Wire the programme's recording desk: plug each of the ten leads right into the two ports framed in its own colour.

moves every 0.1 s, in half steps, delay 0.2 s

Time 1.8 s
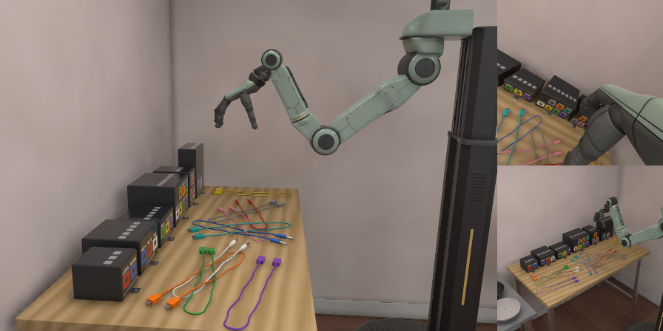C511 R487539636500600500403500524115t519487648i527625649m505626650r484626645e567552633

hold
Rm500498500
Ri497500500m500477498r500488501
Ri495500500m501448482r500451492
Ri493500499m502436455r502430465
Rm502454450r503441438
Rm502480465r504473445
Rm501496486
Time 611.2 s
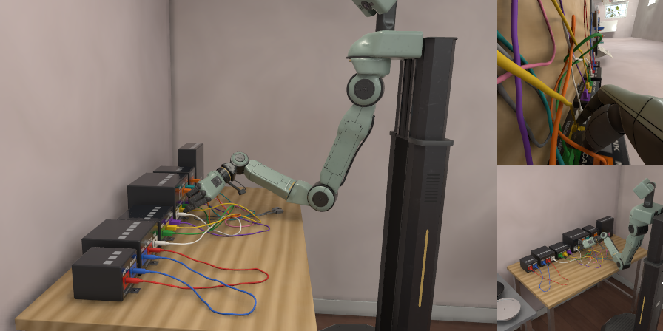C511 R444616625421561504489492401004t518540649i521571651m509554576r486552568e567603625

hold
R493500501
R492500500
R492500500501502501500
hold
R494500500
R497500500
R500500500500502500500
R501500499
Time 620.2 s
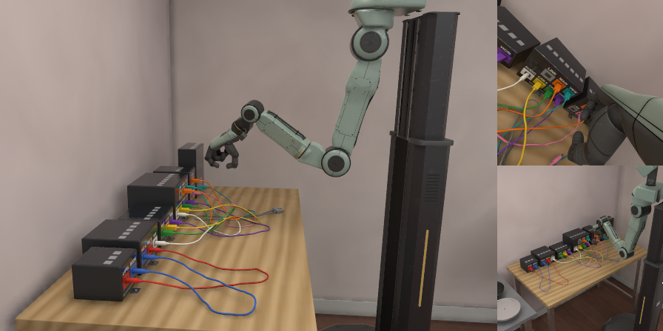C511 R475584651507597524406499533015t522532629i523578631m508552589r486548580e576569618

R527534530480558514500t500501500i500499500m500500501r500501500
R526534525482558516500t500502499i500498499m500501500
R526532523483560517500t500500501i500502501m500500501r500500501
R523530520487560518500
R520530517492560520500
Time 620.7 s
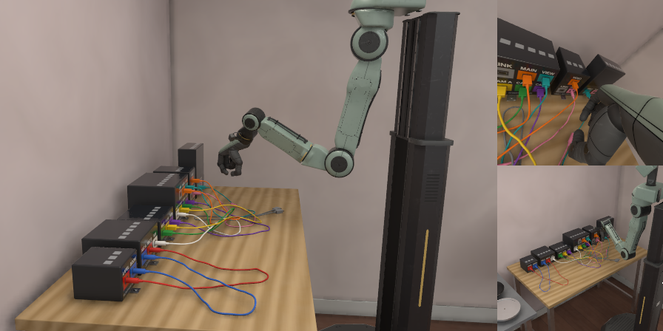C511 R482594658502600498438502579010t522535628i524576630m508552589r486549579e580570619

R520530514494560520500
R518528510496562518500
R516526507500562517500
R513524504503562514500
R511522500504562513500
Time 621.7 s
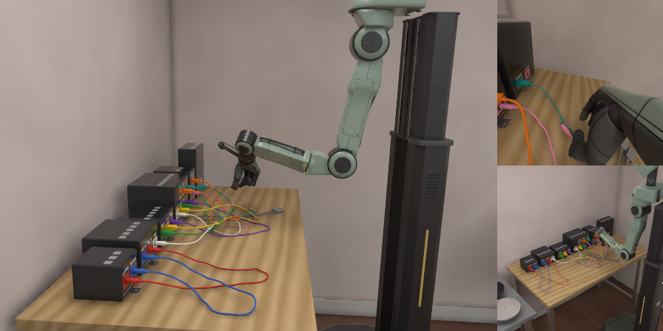C511 R490608664470594515550502586011t522535629i524577631m508552590r486548580e579569617

R503534497506534503500
R501534499501520501500
R500530500
R500518500
R500504500500500500500
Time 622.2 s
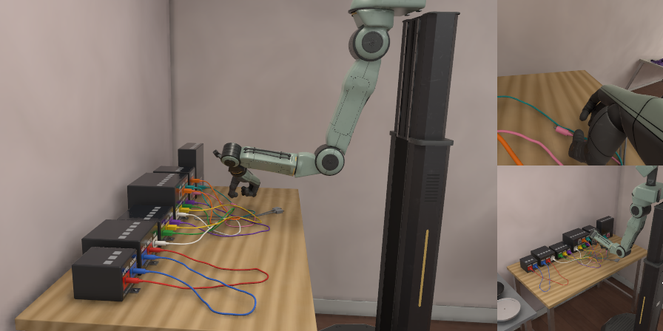C511 R491616664475591532578500562011t522535629i524577631m508552590r486548580e569567617

R500498500
hold
R501502501t500502500i500498500
R497506508t500503499i500498499r500500499
R492508514t500510496i501491496m500500497r500500497
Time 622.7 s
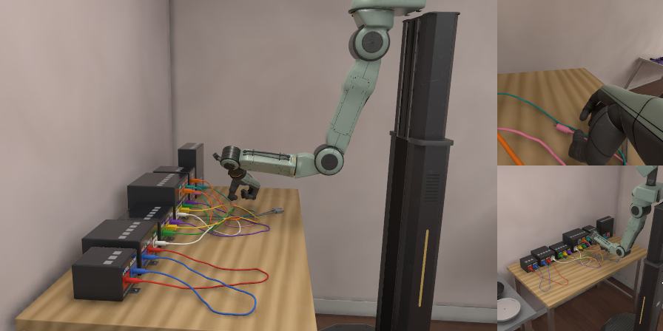C511 R490619664475591532579500562011t522535629i524577631m508552590r486548580e569567617

R489512520t500502500i500499500m500501500r500500499
R487516521t501504498i501495498m500500499r500500499
R487518521t500495502i499503502m500500502r500500502
R489520520t499497501
R493520513t499497502
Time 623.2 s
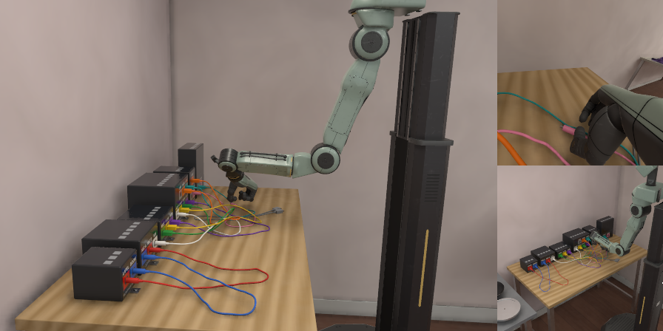C511 R488622668475592532579500562002t523541627i524571629m508552588r487548578e566566618

R497518506
R499514501
R499510499
R496506496
R490502493
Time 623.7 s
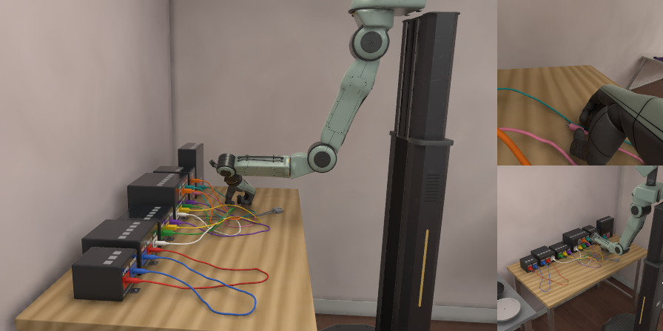C511 R486627671475591532579500562007t522538629i524574630m508552590r486548580e563565619

R487500490
R489500489
R490500490
R489500492500498500500
R490502493
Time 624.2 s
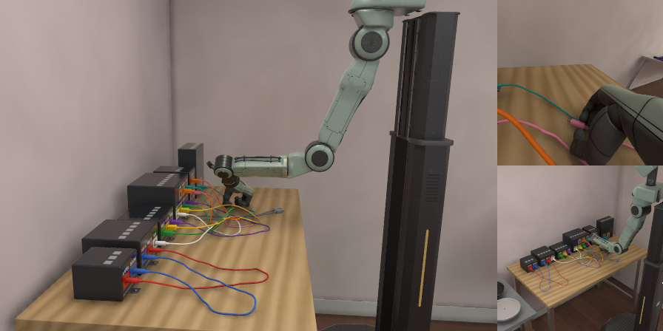C511 R484628668475591532579500562007t522538629i524574630m508552590r486548580e561564619

R492502494
R492504494
R493504493
hold
R499500499
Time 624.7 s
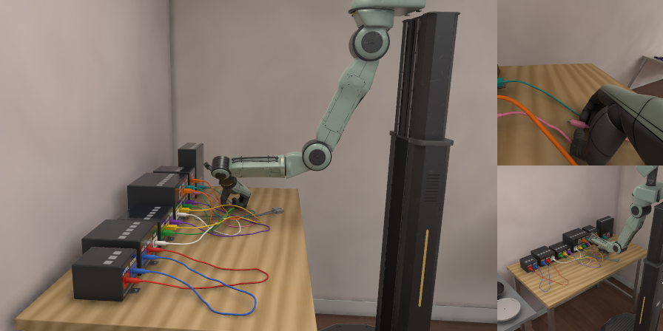C511 R481628667475591532578500562007t522538629i524574630m508552590r486548580e559563618

hold
hold
hold
hold
hold
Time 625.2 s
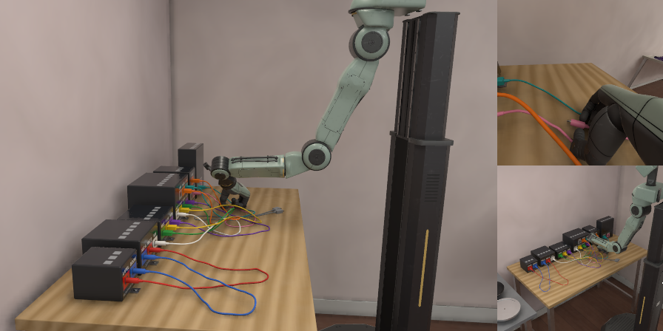C511 R481628666475591532578500562007t522538629i524574630m508552590r486548580e558563618

hold
R501500504500494500500
R501500504500486500500
R501502504500482500500
R503504503500484500500
R501504501501490501500
hold
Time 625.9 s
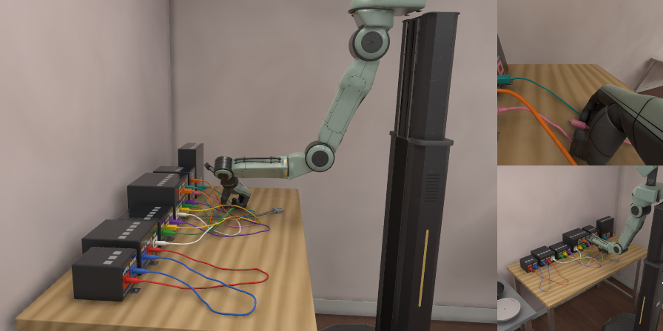C511 R481629667472592529572500569007t522538629i524574630m508552590r486548580e562565618

R500504500
hold
hold
Ri500501500
Rt500504500i501497500
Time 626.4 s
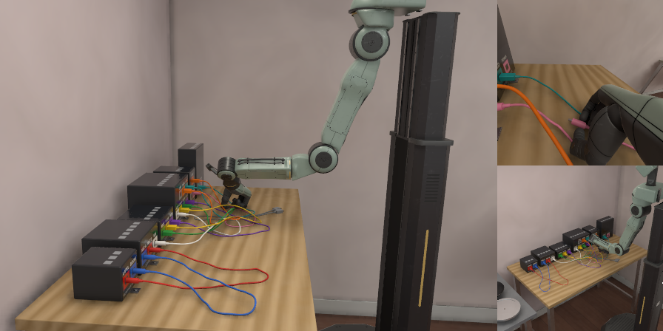C511 R481629667470591528569500572006t522538628i524574630m508552590r486548580e564565618

Rt500506500i501495500
Rt499504500
Rt499503500i500495500
Rt500499499i500499499
Rt500503498i500495497m500500497r500500497
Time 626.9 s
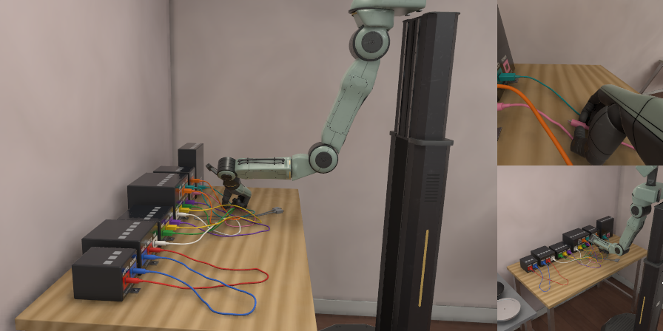C511 R481629667470591528569500572000t523542628i524571631m508552590r486548580e564566618

Rt500507497i501492496m500499496r500500496
Rt501508497i502491497
Rm500500496r500500496
R499500499t501508497m500500496
R499496499i501492496m500500496r500500497
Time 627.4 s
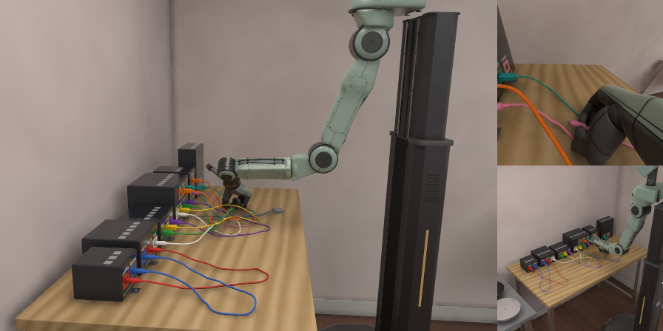C511 R481629667470591528569500572000t523543628i525568630m508551586r487549576e564566618

R500492500m500500496r500501497
R500486500t500506498i500494498m500500496r500501497
R500480500t500504499i500497499m500500496r500501497
R500476500m500501497r500501497
R501476501i501496498
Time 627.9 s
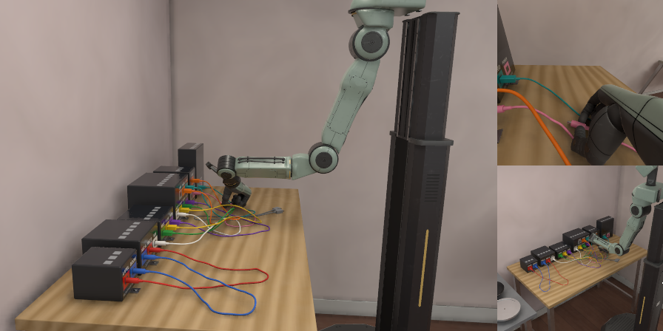C511 R481627667470591528569500572000t522543628i524568631m508552579r486550571e564566618

R501476501m500502499r500501499
R500478500
R500482500
R500488500
R500492500
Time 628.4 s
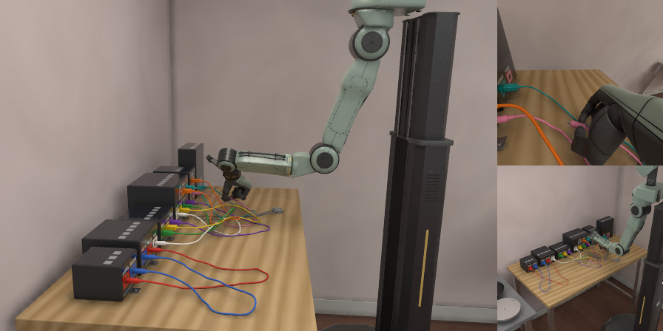C511 R481620667470591528569500572000t522543629i525568631m508554577r486551569e565566618

hold
hold
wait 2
R500494514t501505497i501495497
R503486531499496501500t501506497i501494497r500501499
R507484549496492501500
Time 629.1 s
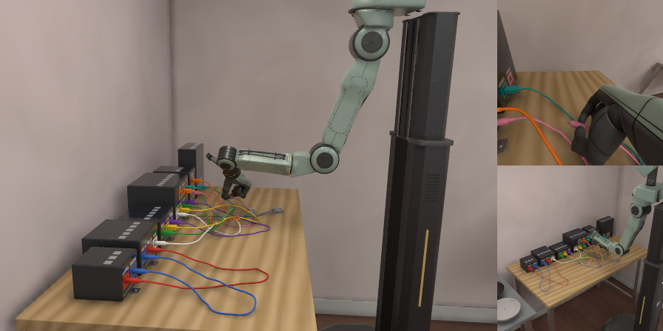C511 R481619667470591528569500572000t522543629i525568631m508554577r486551569e565566618

R510484564493486504500m500500499
R507484578493480507500
R500488588492476509500t501508497i501493497
R490492592490476507500t501509496i501492496
R480496591489476506500t502510495i502490495
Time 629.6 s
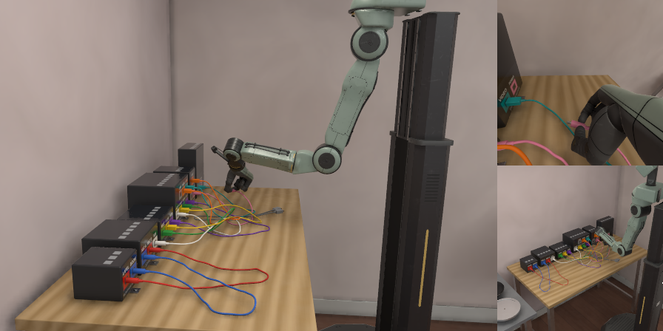C511 R482615684464591519559507580000t522543629i525568631m508554576r486552568e570567623

R472500591489474506500t502511494i502489494
R468502589489474506500t502513494i503488494
R462506586489474506500t501513493i502488493
R454510581487472504500
R445514567487472501500
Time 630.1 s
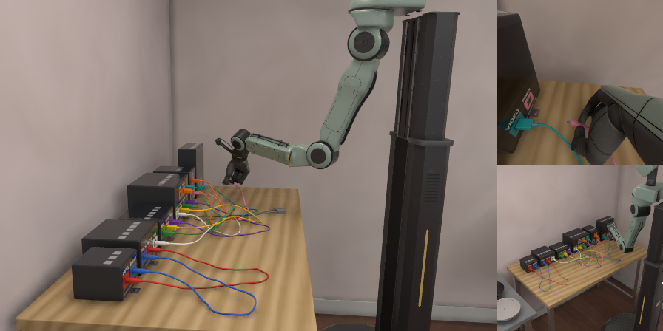C511 R476614706458591500540519590000t522543629i525568631m508554576r486552568e566564633

R441518551490476501500
R443516531494484500500
R452512514497492500500
R462508504
R473504501
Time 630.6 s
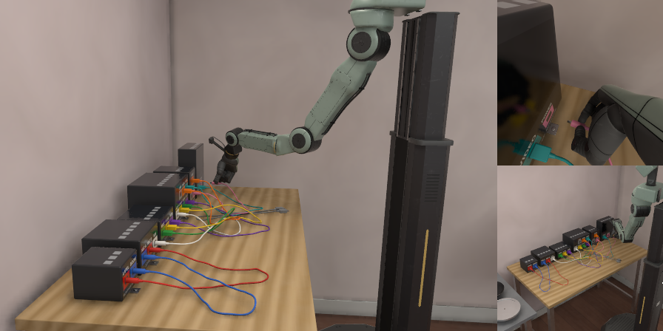C511 R460619722459589480518529594000t522543629i524568631m508554576r486552568e549551651

R486502500
Rt501509495i502491495
R499498499t501506497i501494497r500500499
hold
hold
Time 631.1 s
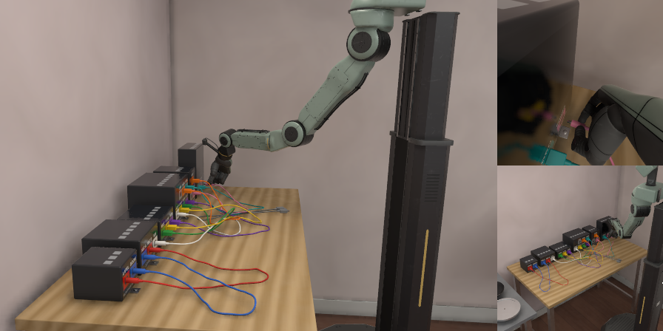C511 R456620722459589480517529594000t522543629i524568631m508554576r486552568e546549653

hold
R501500501500496497500
R503500503500492494500
R496500504500492497500
R489500503
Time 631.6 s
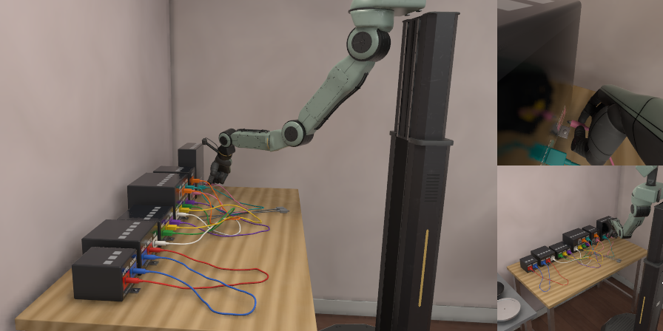C511 R456620722461590479515529595000t522543629i524568631m508554576r486552567e545548653

R489500500
R492500500
hold
R500498503
hold
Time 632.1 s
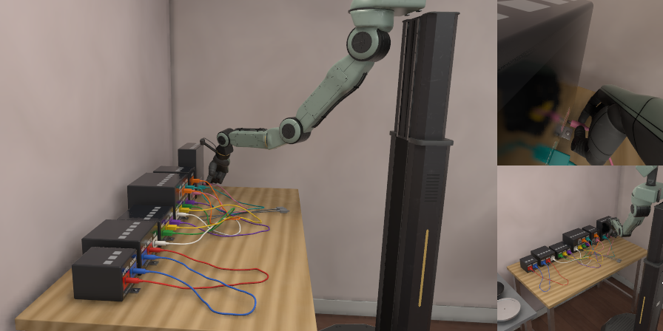C511 R454620723462590478513529595000t522543629i524568631m508554576r486552567e543546655

hold
R499500499
hold
R499498499
R497498500
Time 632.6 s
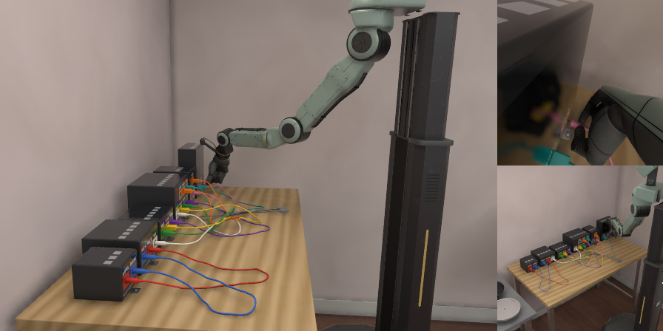C511 R453620723462590478513529595000t522543629i524568631m508554576r486552567e543546655

R496500501
R494500500
R494500500
R494500500
R493498499r500500501
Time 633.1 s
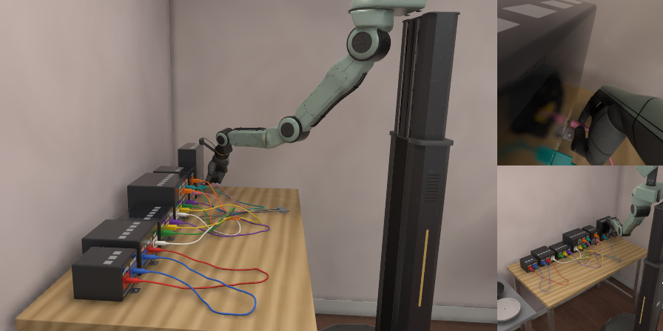C511 R452620723462590478513529595000t522543629i524568631m508554576r486552567e542545655

Rt501508496i502492496
Rt501510495i502491495
Rt502511495i502490495
Rt502512495i502489494
Rt502516492i502486491
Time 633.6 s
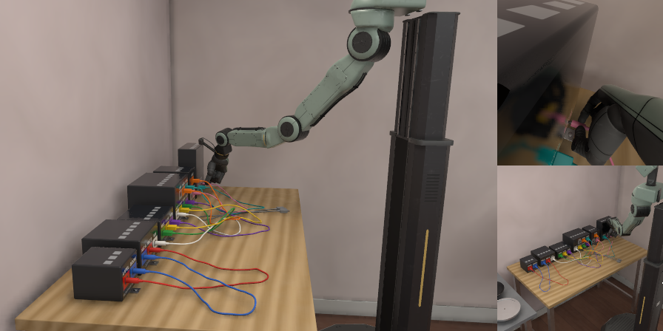C511 R452620723462590478514529595000t522543628i525568631m508554576r486552568e542545655

R493500499t503520489i503481488
R490498499500498497500t503521488i502480487
R490496499500494500500t504520488i501479486
R492498500500494503500
R493500501501500504500
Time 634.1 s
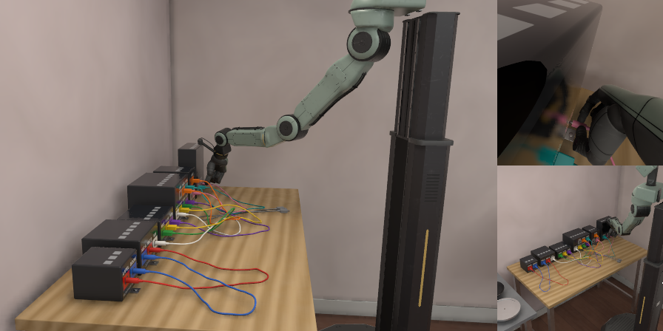C511 R451620723463590477512529595000t519545628i525568631m508554576r486552568e541544656

R492500500501504507500
R492498497500506503500
R492496500500508494500
R490496501500502494500
R489496503500494497500
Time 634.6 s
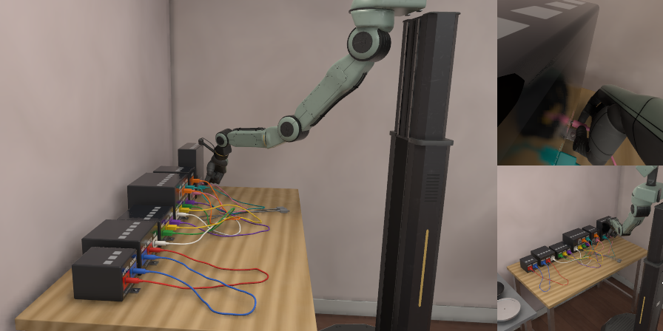C511 R451620723461590479515529594000t519544628i524568631m508554576r486552568e540543655

R487498504
R486498503500496500500
R486498503500496503500
Rt507520489
hold
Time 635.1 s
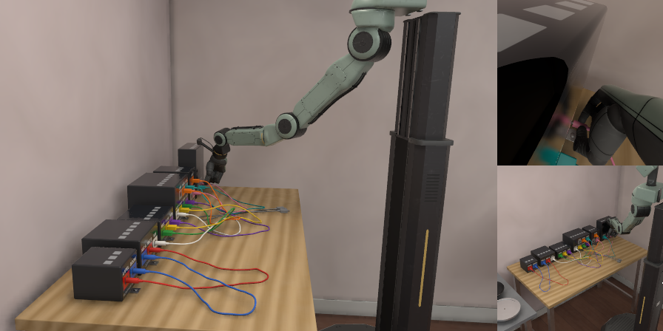C511 R451620723463590477512529595000t519544628i524568631m508554576r486552568e539542657

hold
R486496500500502500500t508523486i505477484
Rt508524486
R484496499500504500500
R483496500
hold
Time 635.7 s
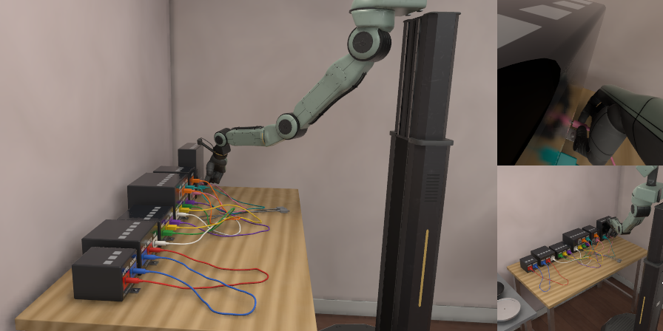C511 R451620723462590477513529595000t519545628i525568631m508554576r486552568e540542656

R482496501501498501500
R482496501501500501500
R482494501500502500500t506524485
hold
R486496500
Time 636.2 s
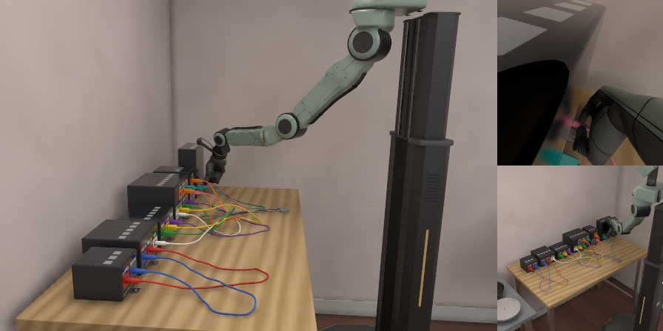C511 R450620723461590478514529595000t519545628i525568631m508554576r486552568e539542656

R487496501
hold
hold
Rt507523486
Rt507522487i505478485
hold
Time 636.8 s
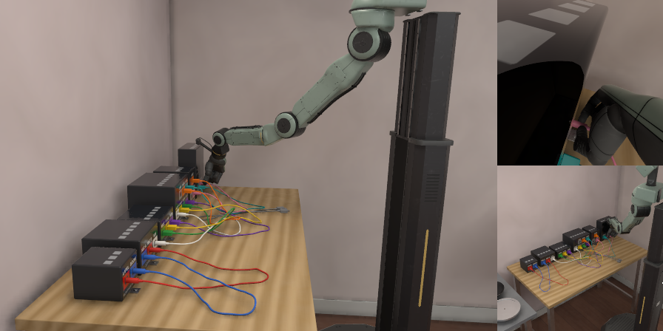C511 R449620723462590478515529594000t519545628i525568631m508554576r486552568e538541657

Rt506521488i504479486
R490498501
R494498500
R497498500
R500500500500502500500
R501498499
R504498499
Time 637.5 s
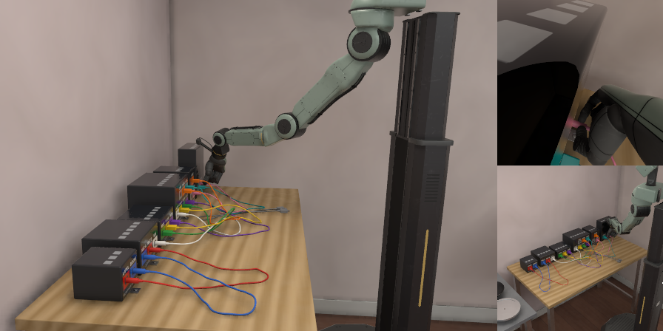C511 R450620723461590479515529594000t520544628i525568631m508554576r486552568e539542656

hold
hold
Rt504516491i502484490
Rt501506497i500494497
Rt500499500i499500500
Ri500501500
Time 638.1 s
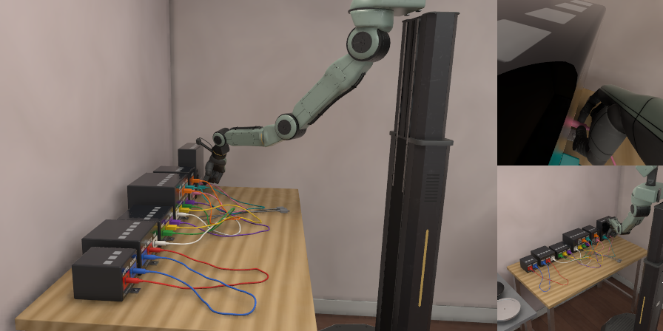C511 R450620723461590479516529594000t520544628i526568631m508554576r486552568e540543656

Rt500499500
R501502499t500499500i501501500
Rt500497499i500503499
Rt500493500i498508499m500499504r500499503
R499500499t501491500i498508499m500499507r500499506
Rt501495500i498505500m500500507r500499506
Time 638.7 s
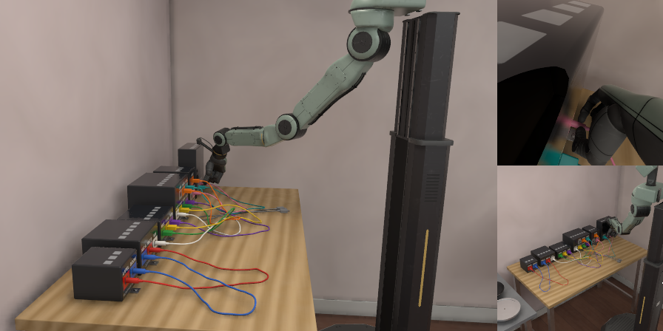C511 R450620723461590479516529594002t520542629i526571631m508554576r486552568e540543656

Rt501499500m500500507r500499506
Rt501501500m500500506r500498505
R501498499m500499505r500498505
R507496499m500500503
R517490500m500500502
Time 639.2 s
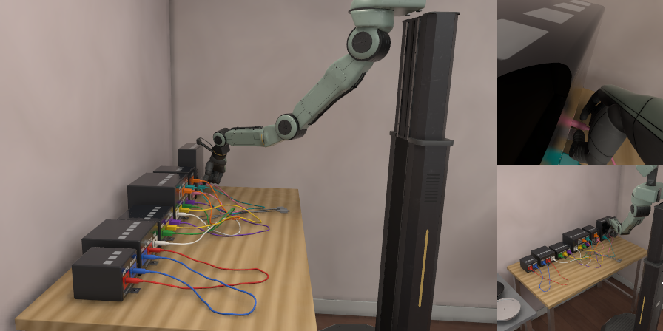C511 R450620723461590479516529594012t521535628i523578631m508553586r487550576e540543656

R533480499
R547470496
R561464493
R562462494500498500500
R540476497
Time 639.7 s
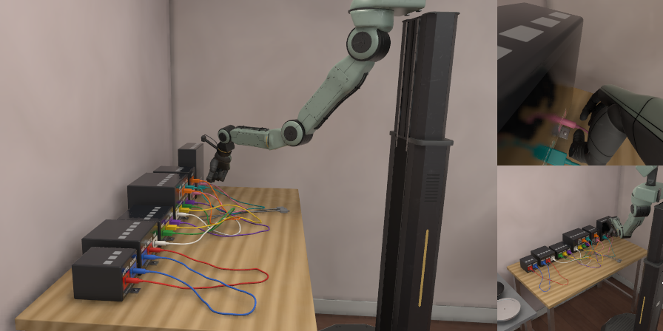C511 R458615722461590479516529594011t522535628i523578631m508553589r487548579e550552651

R514492500
R500500500
R499502501
hold
R503492500e500492500
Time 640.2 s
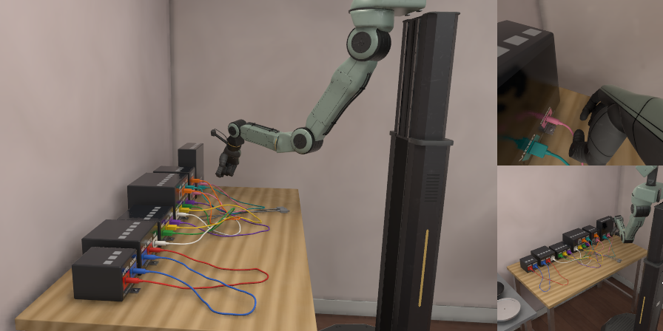C511 R466610721461590479515529594011t522535628i523578631m508553589r487548579e554555649

R501478499e500478500
R500464500e500464500
R500452500e497458500
R500446500e499458501
R500454500e497460500
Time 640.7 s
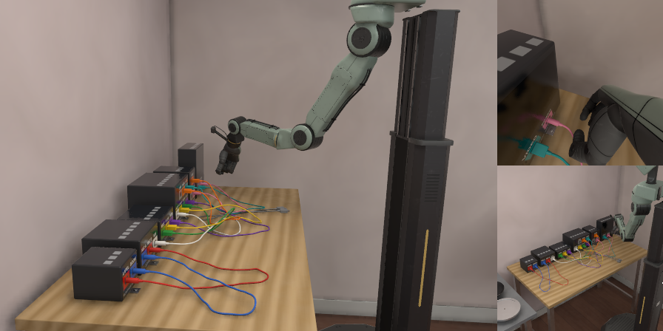C511 R466606721461590478515529594011t522535628i523578631m508553589r487548579e554550650

R500460500e499460501
R500462500e500460500
R500460500e500460500
R500462500e500460500
R500462500e499460499
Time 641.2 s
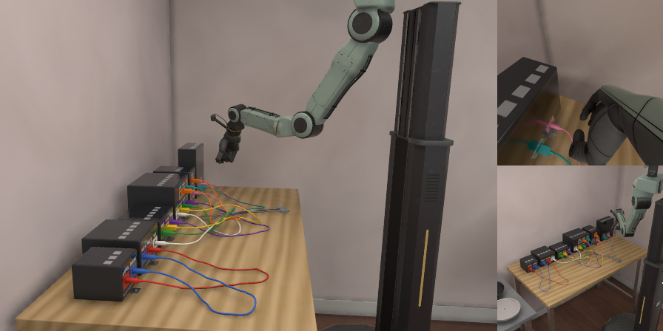C511 R466593722461590479515529595011t522535628i523578631m508553589r487548579e554539650

R499466499e500460500
R499480499e500468500
R500494500
hold
hold
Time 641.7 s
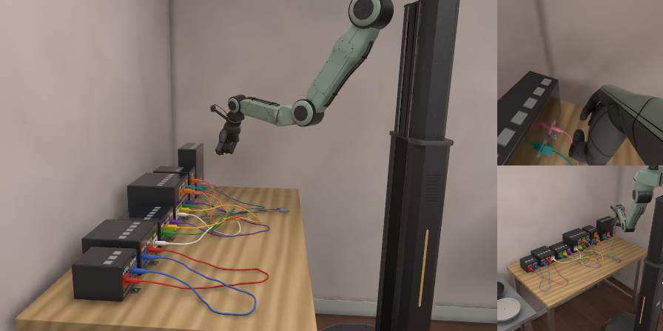C511 R466584721461590478515529594011t522535628i523578631m508553589r487548579e554528650

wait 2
Rt500499501i499501502
Rt501494508i498509511
Rt500477519i496526519
Rt500466519i497535515
Rt500462510i499531506
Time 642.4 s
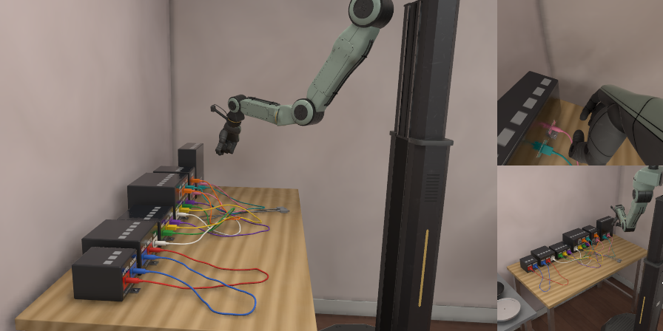C511 R466584721461590478515529594015t522533631i522581635m508553589r487548579e554528650

Rt498475501i501520499
Rt497486498
Ri500504499
hold
R508500497501500499500t500507501i500497501
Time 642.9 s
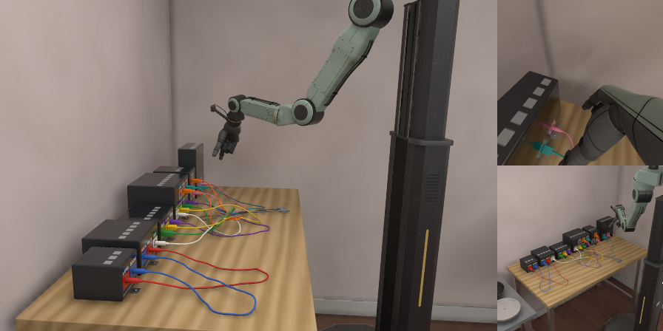C511 R466584721461590478515529594080t521489648i520624649m508553589r487548579e554528650

R530498493501498496500t500511501i500494501
R549498482500494489500t500513501i500491501
R562496463503486475500t500511500i500490500
R568498440506478460500t500510500i500495499
R571502423508472449500t500510500
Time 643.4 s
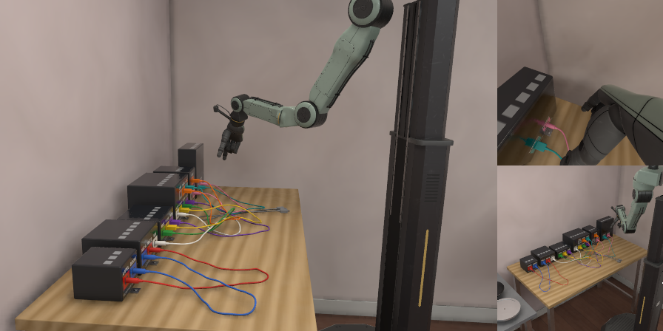C511 R474584719468592478514527595064t520500649i520613652m508553589r487548579e559532646

R576510415510470442500t500511500i500496499
R578520408513472439500t500511500i500493500
R575530405514474441500t500510500i500490500
R572538402515476442500t500509500i500490500
R570544401515478445500t500508500i500490500
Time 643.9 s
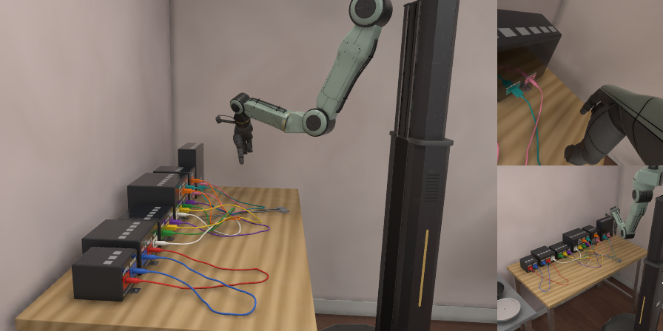C511 R497587697521597488499513599044t520516649i520604650m508553589r487548579e565538631

R569548399517480446500t500508500i500490500
R566552405517482449500t500509500i500489500
R559558412517484455500t500507500i500489500
R549560428517488463500t500503500i500494500
R534558446511492475500t500502500i500494500
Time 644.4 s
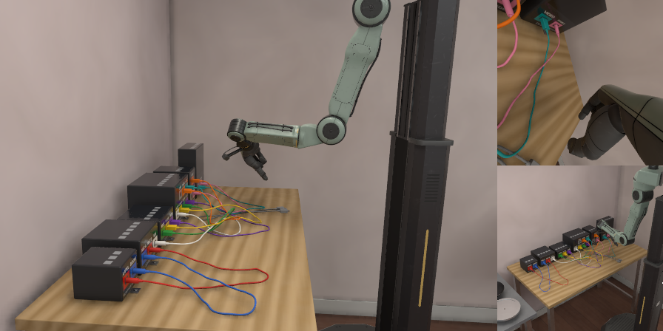C511 R516597674562578509485501599025t520527649i520589650m508553589r487548579e572541620

R520552466506496483500t500507498i501491498m500500499
R510542484t500501500i500497500m499500500
R501528496m500500501
R500512500m500500501
hold
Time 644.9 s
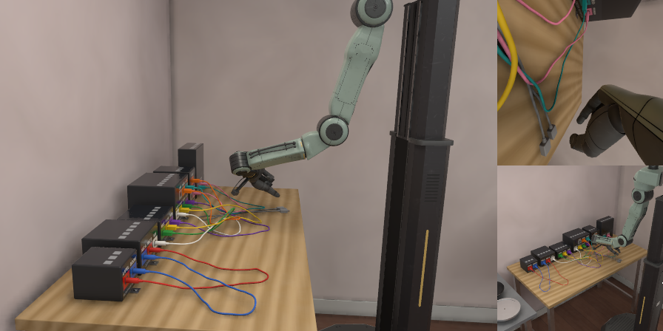C511 R525611662576561521477495597012t520535648i521577649m508553589r487548579e571541616

hold
hold
R497510503
R496522504500502500500
R494530503
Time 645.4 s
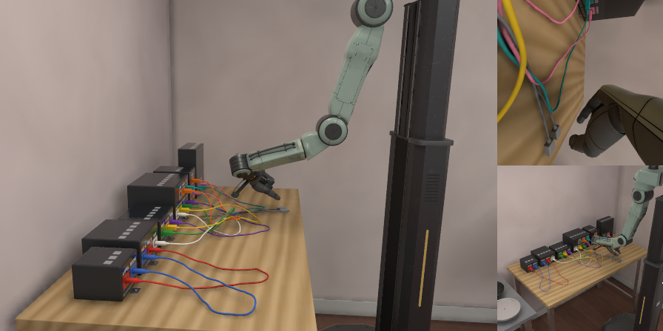C511 R525612661576561520477496597015t519532649i520580650m508552590r487548579e570541616

R494534506500502500500
R494534506
R497530503499502501500
R500522500
R500516500
